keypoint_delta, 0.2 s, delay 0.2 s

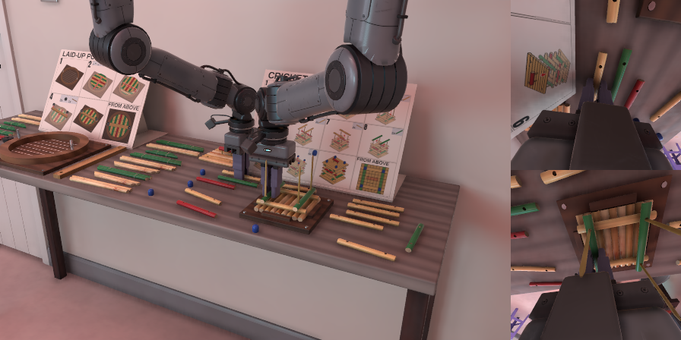R 42 454 995, 0 100 0, 89 0 -45, 12. L -33 488 1179, 0 100 1, -51 0 -86, 12. Base. Camera 501, 0 38 93, 100 -1 0

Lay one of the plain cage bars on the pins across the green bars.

R500501500489500505511500494 L500500500506500510494500490 B500500500
